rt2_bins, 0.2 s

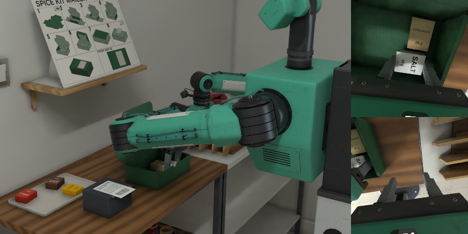R 505 -226 941, 0 -1 -100, 0 -100 1, 60. L 540 -73 857, 14 0 -99, 1 -100 1, 58. Base. Camera -468 1474 1652, 51 -80 -31, -84 -54 1

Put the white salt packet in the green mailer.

0 128 128 128 128 128 128 117 128 128 119 128 128 128 148 128 128 128
